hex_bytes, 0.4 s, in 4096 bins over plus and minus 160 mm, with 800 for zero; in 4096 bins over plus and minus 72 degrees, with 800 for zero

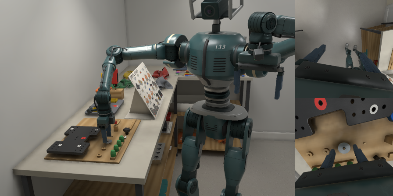R -228 631 1284, 0 100 0, 17 0 98, 56. L 325 281 846, 0 100 0, -81 0 58, 110. Base. Camera 673, -1 32 95, 100 4 0

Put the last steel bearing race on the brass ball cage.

7F08038AB8008008008BD800800800800800800000800800800
